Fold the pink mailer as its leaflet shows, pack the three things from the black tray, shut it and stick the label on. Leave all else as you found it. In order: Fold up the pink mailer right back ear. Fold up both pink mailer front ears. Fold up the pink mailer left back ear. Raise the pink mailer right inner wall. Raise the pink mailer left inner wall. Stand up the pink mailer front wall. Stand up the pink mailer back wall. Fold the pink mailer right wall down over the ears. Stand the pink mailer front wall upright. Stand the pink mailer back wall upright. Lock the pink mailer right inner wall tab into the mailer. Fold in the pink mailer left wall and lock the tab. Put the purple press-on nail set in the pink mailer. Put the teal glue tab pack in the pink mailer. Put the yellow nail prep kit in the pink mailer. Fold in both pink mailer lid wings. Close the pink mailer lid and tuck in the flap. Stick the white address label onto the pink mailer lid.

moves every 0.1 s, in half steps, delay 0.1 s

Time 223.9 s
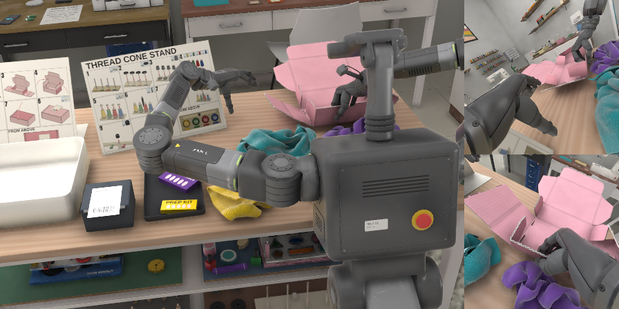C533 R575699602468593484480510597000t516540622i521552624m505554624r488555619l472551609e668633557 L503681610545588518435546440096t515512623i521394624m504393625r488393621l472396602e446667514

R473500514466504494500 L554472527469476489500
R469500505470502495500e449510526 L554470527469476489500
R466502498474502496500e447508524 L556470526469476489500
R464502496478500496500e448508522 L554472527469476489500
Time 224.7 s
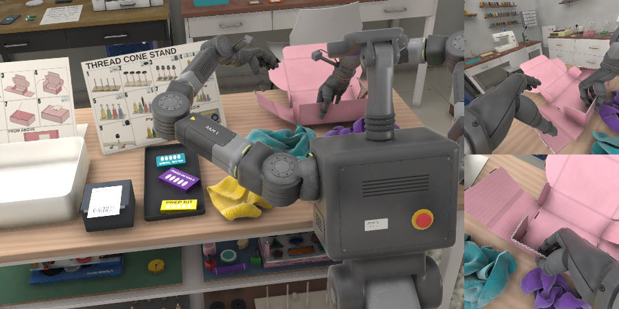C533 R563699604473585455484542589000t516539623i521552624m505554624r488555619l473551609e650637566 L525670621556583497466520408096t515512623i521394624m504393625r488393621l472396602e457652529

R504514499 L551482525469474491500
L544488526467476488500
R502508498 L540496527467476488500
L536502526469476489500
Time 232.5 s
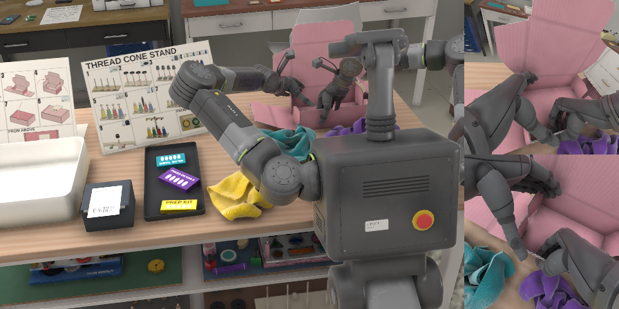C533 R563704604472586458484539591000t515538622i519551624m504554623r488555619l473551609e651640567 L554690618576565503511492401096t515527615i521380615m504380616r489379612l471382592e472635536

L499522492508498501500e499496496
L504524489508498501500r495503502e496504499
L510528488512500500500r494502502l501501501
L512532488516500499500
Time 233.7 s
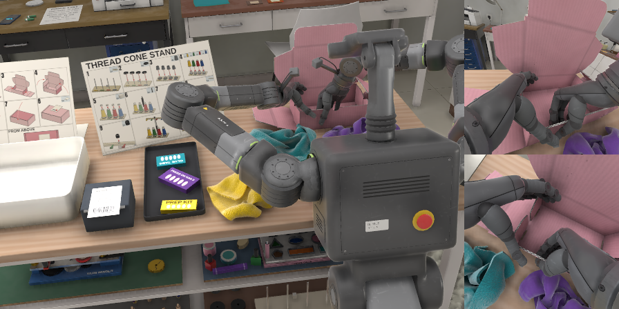C533 R563704604472586458484539590000t515538622i519551624m504554623r488555619l473551609e651640567 L555694616575565515510511401096t515526615i521380615m504380616r488380613l471383592e464649535

Lt500485506i500507503m500504501
Lt501480507i500510504m500506502r498506504l500505504
Lt500488504i500505502m500503501
Lt499497501i500499499m500500501
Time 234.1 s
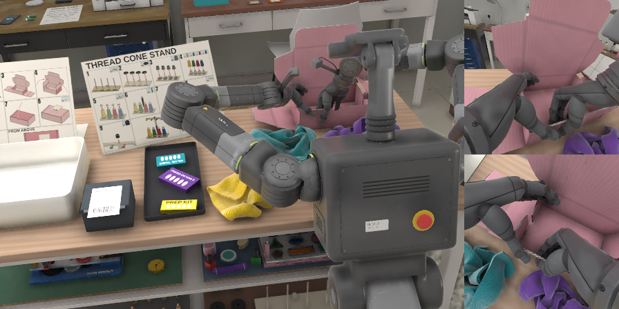C533 R563704604473586458484539591000t515538622i519551624m504554623r488555619l473551609e651640567 L555694616575564515510510401096t516517619i521388619m504385618r490381615l472385595e464649535

Lt499502500i500495498m500497500
hold
Lt499500500i500499500m499500500r497504503l501503503
Lt500498501i500502502m500502501r497499499l500498499
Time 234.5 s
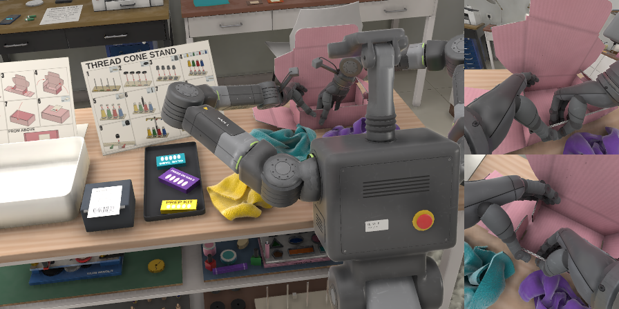C533 R563704604472586457484539590000t515538622i519551624m504554623r488555619l473551609e651640567 L555694616575564515510511401096t515518619i521384618m504383619r491383616l471387596e464649535

hold
Lt501500500i500501501m500501500
Li500501500m500501501r497508505l500506505
Lt500501500
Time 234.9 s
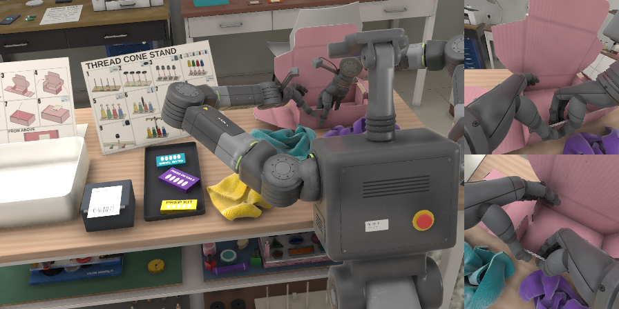C533 R563704604472586458484539590000t515538622i519551624m504554623r488555619l473551609e651640567 L555694616575564515510511401096t515517620i521386619m504385619r491381614l471385594e464649535

Rt504533483 Lt500504499i500498499m500499500r497501501l501500500
Rt503526488i500486493m500493497 Lt499504498
R503514496t501509497i500495498m500498499 Lt500503498m499498499
R503508496t500499500i501500500m500501500 Lt499504498i500498499r497500500l500498498
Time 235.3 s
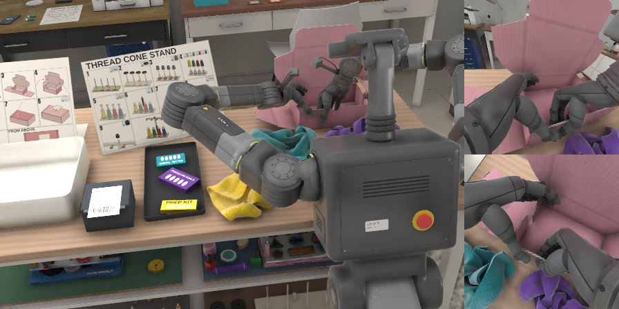C533 R563704604472586458484539590000t515538622i518551624m504554623r488555619l473551609e651640567 L555694616575564515510511401096t515520619i521385618m505384620r491382615l472386596e464649535

R503498494498500498500t501499500i501501500r500502500l500502500e497488495 Lt500503499m499499499
R503484492504500501500t500501500i501500500r500501500l500501500 Lr496502501l500498499
R504464490514500502500t500501500i500501500m500501500r500502500l500502500 Lr496503501l500498498
R506450491520500501500t500497500i501503500m500504500r500504500l500504500 Lr495503501
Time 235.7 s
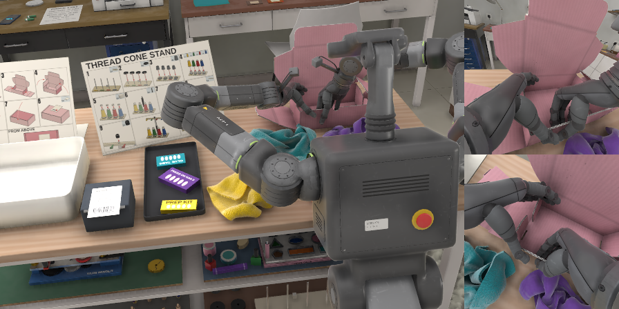C533 R564702604473587459484538591004t515536623i519555625m504556624r488556619l473552609e651638566 L555694616575564515510511401096t516523617i521383618m504383618r491380614l472385594e464649535

R508436491526500502500t500490501i501512500m500511501r500510501l499510500 Lr495504502l500501500
R512432492528500503500t500496501i501509500m500506501r499505502e522450463 Lr494504502l501501501
R519434493526500504500t500493501i501510500m500508501r499508502l500511501e529456462 Lt499499500r494504502
R527438495522500502500t500497501i501504501m500503501l500509501e533464463 Lr493504502l502503503
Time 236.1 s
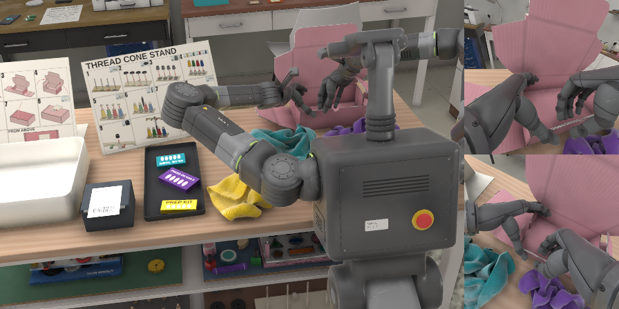C533 R565690603471592475484521596019t515530624i520564625m504564625r488563621l472561609e655630561 L555694616575564515510510401096t516525616i521383618m504383618r490381614l471384593e464649535

R533444497518500503500t500492501i501507501m500508501r500509500l500511500e536476468 Ll502502501
R535454498514498502500t500497500i501502500m500502500r500503500l500505500e537486474 Lr493504502
R536462502514494502500t500493500i500506500m500506500r500506500l500508500e541494476 Lr493503502l502499499
R537466506516490503500t500499500i500501500m500501500r500501500l500501500 Lt499499501r492502502l502499499
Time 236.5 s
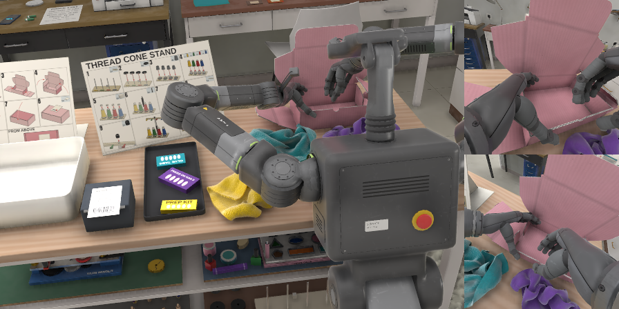C533 R571679603470594486483509598030t515524624i521570625m504570625r488571621l472572609e662624554 L555694616575564515510511401096t516524616i521383618m504383618r489383615l471387596e464649535

R537474510519486505500t500494500i500506500m500506500r500506500l500506500 Lt498499501
R538478515521480506500t500498500i500502500m500502500r500502500l500502500
R538484517523476508500t500493500i500507500m500507500r500507500l500507500 Lr492503501
R537488521525474508500t500498500i500501500m500501500r500501500l500502500 Ll503500500
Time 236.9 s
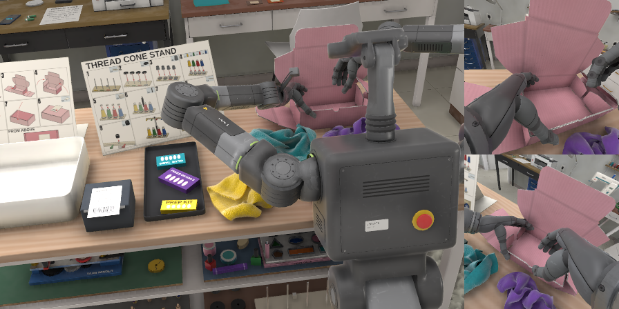C533 R579673605468594495472495596040t515520624i521575625m504574625r487575621l472577610e672626550 L556694616575564515510511401096t514524617i521383618m504383618r488382615l470385594e464649535

R537492521525472508500t500493500i500506500m500506500r500506500l500506500 Ll504500500
R535492520525470508500t500498500i500501500m500501500r500501500l501501500 Lt499498500
R535494522525470508500t500493500i500507500m500507500r500507500l501506500
R535494522525470508500t500499500i500502500m500502500r500502500l500501500 Lr492502501l504500499
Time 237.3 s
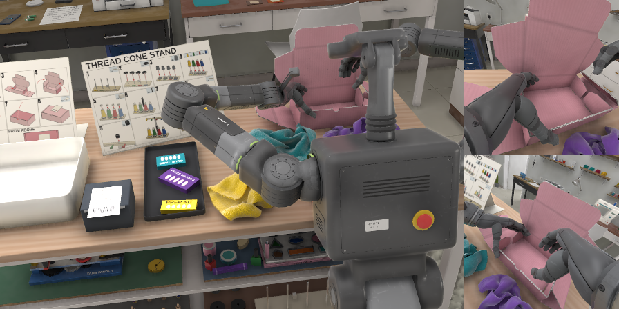C533 R585670610462592504455477586050t515514624i521579625m504579626r487580621l472582610e682635548 L556694616575564515510511401096t515523617i521383618m504383618r488382615l470385594e464649535

R535494522527470509500t500494500i500507500m500507500r500507500l500506500 Lt499499501
R535494522527470509500t500498500i500501500m500501500r500501500l500501500 Ll505501500
R535494522525470508500t500493500i500506500m500506500r500506500l501504499 Ll505502501
R535494522525470508500t500498500i500501500m500501500r500501500l500501500 Lr491503501
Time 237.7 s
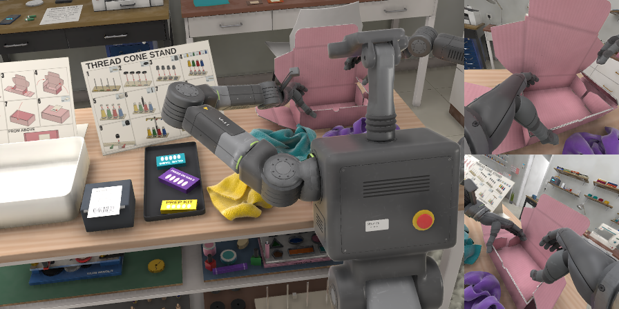C533 R592668615455589512440460570059t515510624i521584625m504584626r487585622l472587610e690646546 L556694616575565515510511401096t515524617i521383618m504383618r488382615l471385594e464649535

R535494522525470508500t500493500i500507500m500507500r500507500l500507498 Ll506502501
R537496522527470509500t501498500i500502500m500502500r500502500l500502500 Lt500498501
R535496522527470509500t501493500i500507500m500507500r500507500l500506498
R536500524527472509500t500497500i500502500m500503500r500503500l500502499e501544508 Ll506502501
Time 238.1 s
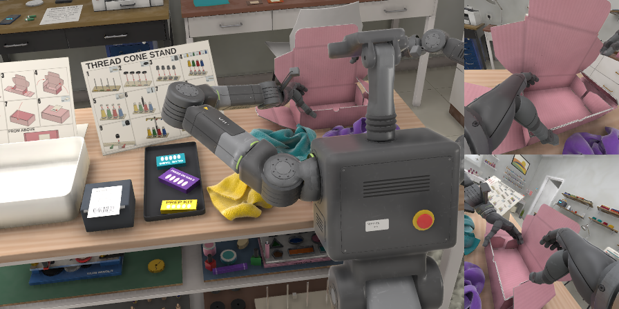C533 R599667620447583517431446549070t515505625i521589626m504589626r487590622l473591609e694658547 L556694616575565515510511401096t515524617i521383618m504383618r488383615l471385594e464648535

R540508525525474508500t500493500i500507500m500507500r500507500l500506498 Lt500497501
R543522523521476508500t500497500i500503500m500503500r500503500l500502499
R547544520517484509500t500494500i500506500m500506500r500506500l500505498e499558504 Lr491502501l507502501
R548562518511490508500t500497500i500503500m500503500r500503500e500568500
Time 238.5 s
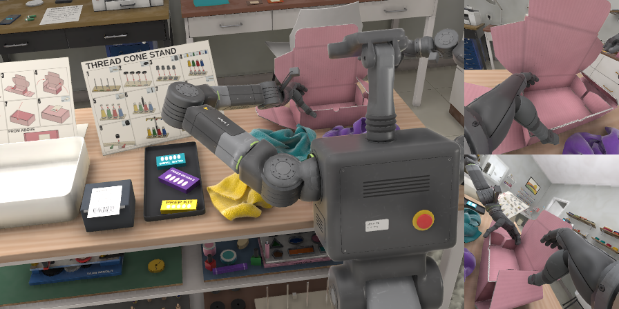C533 R607669625439577520428436527082t515498625i521595626m504595626r487596622l473595607e694667548 L556694616575565515510511401096t516523617i521383618m504383618r488383615l471385594e464649535

R546570516505496507500t500495500i500505500m500505500r500505500l499506497e501568494 Lt499498501
R536566512503498505500e499554496 Lr490501501l507501501
R521540508
R508516501 Lt499498501
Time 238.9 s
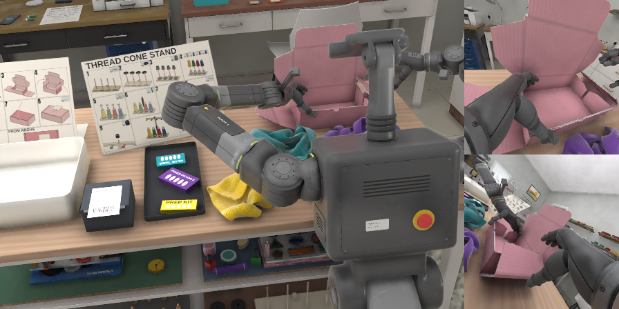C533 R616681628435573521430432522093t515493624i521601626m504600626r487601622l472598605e694680547 L556694616575565515510511401096t515523617i521383618m504383618r488382615l471385594e464649535

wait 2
Lr490502501
R498502500
hold
R494502501 Ll507500499
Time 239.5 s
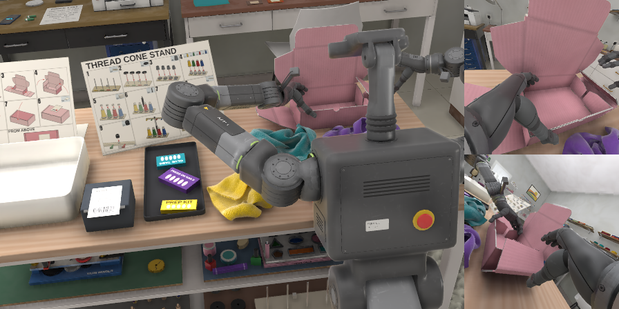C533 R616682628435573521430432522093t515493625i521601626m504601626r487601622l472598605e695681546 L556694616575565515510511401096t515523617i521383618m504383618r488382615l472386595e464649535

Lr489503501
hold
Ll507499499
hold
Ll507499498
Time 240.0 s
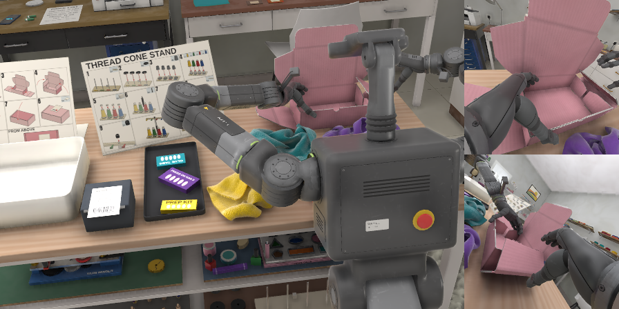C533 R615682628435573521430432522093t515493625i521601626m504601626r487601622l472599605e694681547 L556694616575565515510511401096t515523617i521383618m504383618r488382615l472386595e464649535

Ll507499498
Lr489503500
Lt499499500
Rl500502499
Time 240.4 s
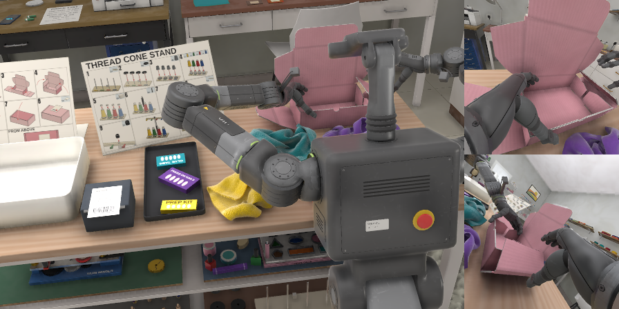C533 R615682628435573521430432522093t515493625i521601626m504601626r487601622l472599605e694681547 L556694616575565515510511401096t515523617i521383618m504383618r488382615l471385594e464649535

Ll508501500
hold
Re502486500 Lr490503502
Re507472497
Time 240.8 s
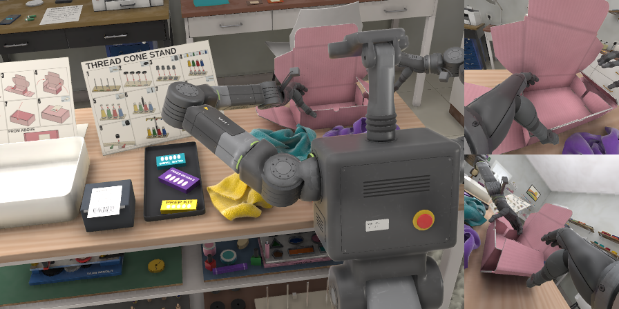C533 R615682628435573521430432522093t515493624i521601626m504601626r487601622l472600605e694681547 L556694616575565515510511401096t515523617i521383618m504383618r487382614l471384593e464649535

Re506464499 Ll508502501
Re504464499
Re502464500 Lt498499501
Re502462498
